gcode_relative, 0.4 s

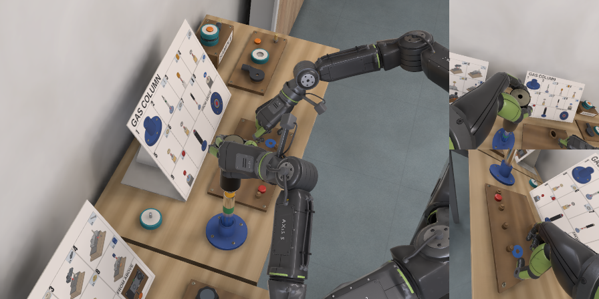R 559 -156 33, 0 0 -100, 50 87 0, 27, tips 17 17 107, 16 76 108, 7 43 74, -10 40 66, -22 39 60. L 531 151 356, 45 -65 -61, -85 -53 -6, 23, tips 15 -26 124, 23 -61 124, 6 -68 125, -10 -44 56, -22 -42 51. Base. Camera 153 937 1427, 28 -56 -78, -87 -49 4

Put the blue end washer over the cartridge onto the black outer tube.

T2 G91 G1 X0.7 Y0.0 Z-24.9 A0.2 B-0.1 C0.0 S8.6
